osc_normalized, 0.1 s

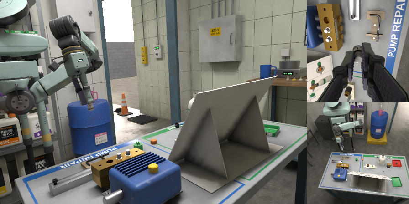R 674 38 239, 28 4 -96, -94 23 -27, 10. Base. Camera 1293 -399 361, -60 77 -20, 79 60 -6

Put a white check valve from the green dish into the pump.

[0.137, -0.048, -0.093, -0.005, 0.036, 0.000, 1.00, 0.000, 0.000, 0.000]
